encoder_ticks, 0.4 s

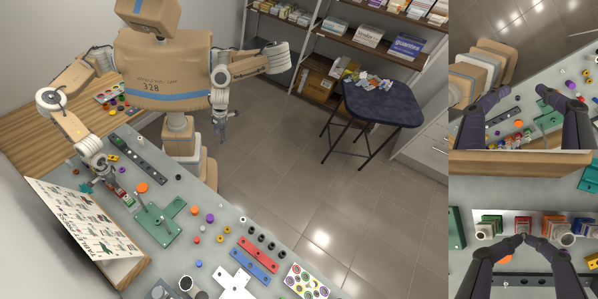R joints 92 23 -123 82 -58 5 -79, 424 -249 89, 0 -1 -100, -65 -76 1, 1, tips 0 -8 145, 0 9 146. L joints 129 38 -113 135 -70 22 27, 286 245 301, 1 0 -100, 93 36 1, 37, tips 0 27 146, 0 -27 147. Torso joints 615. Base. Camera 944 227 1081, -60 4 -80, 2 100 4
3089,2306,644,2979,1391,2109,1152,1,0,-8,145,0,9,146,3518,2475,762,3589,1253,2300,2354,37,0,27,146,0,-27,147,615,0,0,2048

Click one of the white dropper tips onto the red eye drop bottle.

3083,2301,643,2975,1395,2108,1153,0,0,-7,145,0,3,144,3519,2475,763,3589,1253,2301,2354,37,0,27,146,0,-27,147,615,0,0,2048
